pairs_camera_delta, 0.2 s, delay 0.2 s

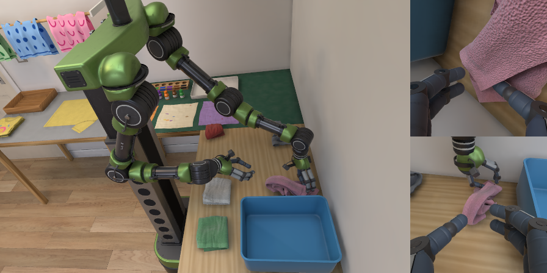R 184 142 1150, 94 21 28, 10 60 -80, 28, tips 0 -23 146, 12 22 146, -12 22 147. L 445 221 1191, 26 96 9, -7 -7 99, 35, tips 0 27 145, 12 -26 146, -12 -26 146. Base. Camera 1062, -17 -73 -66

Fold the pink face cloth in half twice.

R: grip=+1 thumb thumb_x=+0 thumb_y=+0 thumb_z=+0 index index_x=+0 index_y=+0 index_z=+0 middle middle_x=+0 middle_y=+0 middle_z=+0 | L: position x=-1 y=-4 z=-1 grip=-14 thumb thumb_x=+0 thumb_y=-6 thumb_z=+0 index index_x=+0 index_y=+6 index_z=+0 middle middle_x=+0 middle_y=+6 middle_z=+0 | base forward=+0 left=+0 turn_left=+0.0
